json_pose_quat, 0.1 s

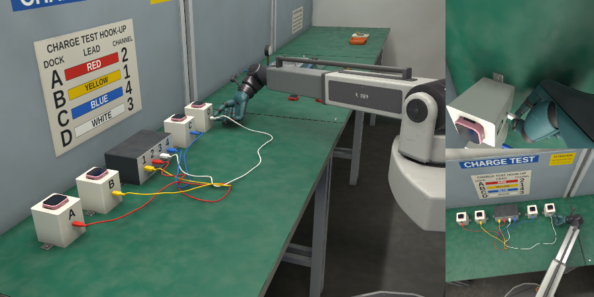R 672 -434 48, 67 74 -5, -5 -2 -100, 0, tips 15 42 122, 16 58 122, 6 35 79, -8 28 66, -17 31 58. Base. Camera 392 1086 590, 16 -90 -40, -99 -16 -3
{"arm": {"position": [0.672, -0.434, 0.048], "rotation": [0.645, -0.673, 0.268, -0.244], "gripper": 0.000, "thumb": [0.015, 0.042, 0.122], "index": [0.016, 0.058, 0.122], "middle": [0.006, 0.035, 0.079], "ring": [-0.008, 0.028, 0.066], "little": [-0.017, 0.031, 0.058]}, "base": [0.000, 0.000, 0.000]}

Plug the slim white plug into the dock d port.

{"arm": {"position": [0.676, -0.435, 0.050], "rotation": [0.633, -0.682, 0.270, -0.247], "gripper": 0.001, "thumb": [0.019, 0.070, 0.107], "index": [0.021, 0.033, 0.111], "middle": [0.006, 0.034, 0.076], "ring": [-0.008, 0.028, 0.064], "little": [-0.016, 0.031, 0.058]}}
